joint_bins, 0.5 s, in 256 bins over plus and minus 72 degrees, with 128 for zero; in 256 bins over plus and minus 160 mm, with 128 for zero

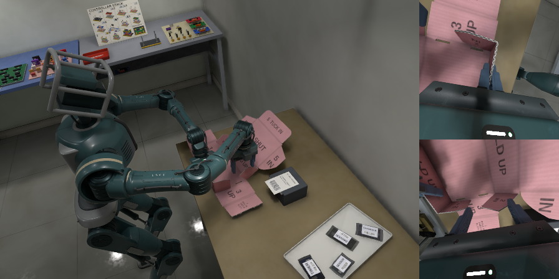R joints 87 21 -92 64 91 -89 -53, 562 -133 96, -7 -1 -100, 99 11 -7, 78. L joints 72 15 -90 95 75 -59 -3, 416 -102 42, 5 -47 -88, -99 -12 1, 3. Torso joints 367. Base. Camera 274 -1013 1113, 14 73 -67, 95 -29 -12

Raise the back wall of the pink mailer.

128 141 129 155 126 129 142 165 128 128 128 128 128 128 128 0 128 128 128 128
